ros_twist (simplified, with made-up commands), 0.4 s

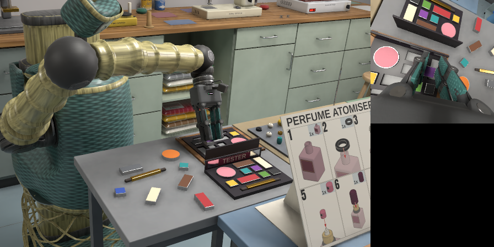R 445 247 62, 53 -11 -84, -7 -99 9, 25. Camera 1392 -482 641, -76 50 -42, 54 84 5

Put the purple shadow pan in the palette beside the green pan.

twist: {linear: {x: -0.017, y: 0.040, z: -0.025}, angular: {x: -0.02, y: -0.02, z: 0.00}}
gripper: {position: 0.024}
